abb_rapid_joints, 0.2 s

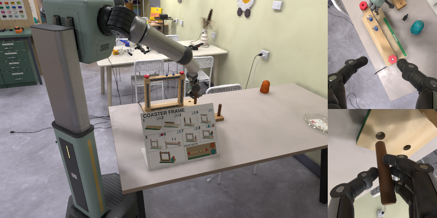R joints 54 36 -82 51 -29 -15 8, 712 -340 860, 50 3 -87, 7 99 8, 16, tips 0 -14 143, 23 10 144, 0 19 147, -23 10 144. L joints 127 14 -120 125 -39 -8 -148, 470 -65 1222, 34 -38 -86, -93 -29 -23, 48, tips 0 33 145, 23 -103 129, 0 -32 147, -23 -103 129. Torso joints 930. Base. Camera -698 -935 1594, 74 46 -49, 53 -85 1
T_ROB_R: MoveAbsJ [53.7,35.8,-82.0,51.4,-29.4,-14.6,7.7], vmax, fine, tool0;
T_ROB_R: g_MoveTo 15.7;
T_ROB_R: Set_thumb [0.0,-14.4,143.4];
T_ROB_R: Set_index [23.0,10.0,144.3];
T_ROB_R: Set_middle [0.0,19.0,147.1];
T_ROB_R: Set_ring [-23.0,9.5,144.3];
T_ROB_L: MoveAbsJ [126.8,14.4,-119.7,124.6,-38.6,-7.8,-147.6], vmax, fine, tool0;
T_ROB_L: g_MoveTo 47.8;
T_ROB_L: Set_thumb [0.0,33.5,145.0];
T_ROB_L: Set_index [23.0,-102.5,129.0];
T_ROB_L: Set_middle [0.0,-32.0,146.8];
T_ROB_L: Set_ring [-23.0,-102.8,128.9];
Set_torso [929.9];
Set_base [0.0,0.0,0.0];

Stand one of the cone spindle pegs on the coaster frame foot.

T_ROB_R: MoveAbsJ [53.5,35.3,-82.0,50.7,-29.0,-14.3,7.5], vmax, fine, tool0;
T_ROB_R: g_MoveTo 1.3;
T_ROB_R: Set_thumb [0.0,-7.3,140.8];
T_ROB_R: Set_index [23.0,9.0,144.3];
T_ROB_R: Set_middle [0.0,5.0,142.1];
T_ROB_R: Set_ring [-23.0,8.6,144.3];
T_ROB_L: MoveAbsJ [126.9,14.3,-119.7,124.6,-38.6,-7.8,-147.5], vmax, fine, tool0;
T_ROB_L: Set_thumb [0.0,34.1,145.3];
T_ROB_L: Set_index [23.0,-102.1,129.7];
T_ROB_L: Set_middle [0.0,-31.9,146.9];
T_ROB_L: Set_ring [-23.0,-103.0,129.4];
